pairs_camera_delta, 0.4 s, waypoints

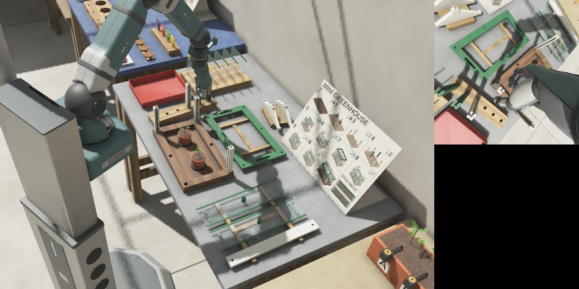R -78 -228 1752, -36 23 90, 40 91 -7, 21, tips 24 32 124, 23 65 94, 5 70 98. Base. Camera 1233, 5 -73 -68

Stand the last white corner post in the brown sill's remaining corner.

position x=-46 y=-57 z=+86 rotation rx=+0.6 ry=-0.1 rz=-0.4 grip=-1 thumb thumb_x=+0 thumb_y=+0 thumb_z=+0 index index_x=+0 index_y=+1 index_z=+0 middle middle_x=+0 middle_y=+0 middle_z=+0 | base forward=+0 left=+0 turn_left=+0.0
